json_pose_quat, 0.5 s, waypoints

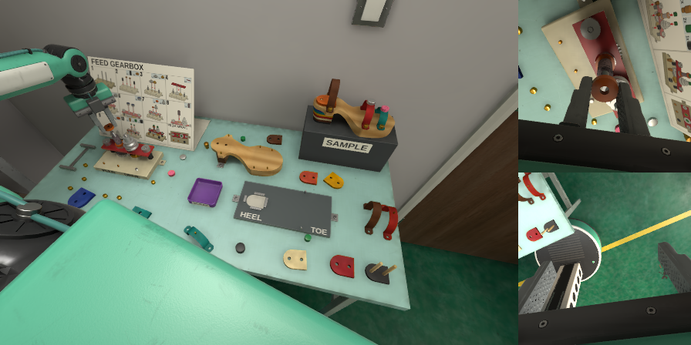R 495 -412 522, 0 0 -100, 0 -100 0, 110. L 420 736 154, 0 0 -100, 95 -31 0, 27. Base. Head 27 52. Camera 121 35 659, 55 28 -79, 46 -89 0
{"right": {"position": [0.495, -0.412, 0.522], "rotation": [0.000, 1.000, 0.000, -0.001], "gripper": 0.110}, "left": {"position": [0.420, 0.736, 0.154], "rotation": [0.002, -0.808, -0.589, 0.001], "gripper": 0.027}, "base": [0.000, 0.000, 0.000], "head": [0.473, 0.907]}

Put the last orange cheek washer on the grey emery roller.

{"left": {"position": [0.419, 0.735, 0.142], "gripper": 0.000}, "head": [0.472, 0.907]}
